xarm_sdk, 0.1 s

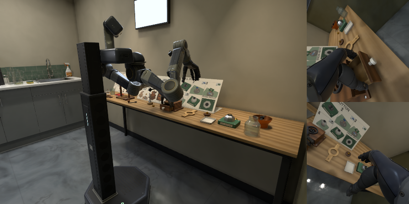R 382 -385 318, 0 0 -100, 100 0 0, 96, tips 15 -12 123, 21 106 124, 4 106 125, -13 107 122, -28 104 102. L 495 -74 54, 19 0 -98, -9 100 -1, 84, tips 15 3 125, 23 -95 126, 6 -96 126, -10 -43 56, -22 -42 51. Base. Camera -517 -1046 473, 64 72 -27, 75 -67 -3
right.set_servo_cartesian([382.3, -385.0, 318.4, -179.9, -0.2, 90.0])
right.set_gripper_position(850)
right.move_thumb(15.0, -12.0, 123.1)
right.move_index(21.1, 105.6, 124.2)
right.move_middle(4.0, 106.3, 125.3)
right.move_ring(-12.5, 106.7, 121.6)
right.move_little(-28.1, 104.4, 102.2)
left.set_servo_cartesian([495.2, -74.4, 53.9, -179.3, 10.9, -174.9])
left.set_gripper_position(740)
left.move_thumb(15.1, 3.0, 124.6)
left.move_index(23.3, -95.5, 125.5)
left.move_middle(5.5, -95.7, 125.8)
left.move_ring(-10.3, -43.1, 56.1)
left.move_little(-22.0, -41.7, 50.7)
base.move(0.0, 0.0, 0.0)

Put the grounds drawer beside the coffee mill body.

right.set_servo_cartesian([381.7, -384.9, 318.5, -179.8, -0.2, 90.0])
left.set_servo_cartesian([505.1, -72.3, 53.2, -179.5, 11.5, -175.5])
left.set_gripper_position(606)
left.move_thumb(16.2, -29.5, 124.7)
left.move_index(22.9, -76.3, 126.5)
left.move_middle(5.5, -82.2, 125.5)
left.move_ring(-10.6, -42.6, 55.7)
left.move_little(-21.6, -41.7, 50.6)
base.move(0.0, -0.1, 0.0)
